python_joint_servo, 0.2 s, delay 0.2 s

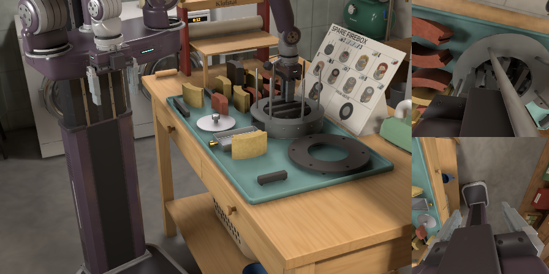R joints -13 10 17 129 0 24 13, 327 -125 303, 0 0 -100, 0 -100 0, 94. L joints 65 55 28 78 0 18 10, 235 562 84, 0 0 -100, 96 -27 0, 24. Torso joints 916. Base. Camera 1486 -644 792, -74 50 -45, 58 81 -4
right.servo_j([-0.231, 0.178, 0.304, 2.244, -0.001, 0.417, 0.231])
right.gripper.move(0.094)
left.servo_j([1.131, 0.964, 0.489, 1.369, -0.005, 0.319, 0.176])
left.gripper.move(0.024)
torso.move(0.916)
base.move(0.000, 0.000, 0.000)

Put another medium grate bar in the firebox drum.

right.servo_j([-0.230, 0.177, 0.304, 2.245, 0.000, 0.417, 0.230])
left.servo_j([1.130, 0.752, 0.472, 1.503, -0.004, 0.413, 0.176])
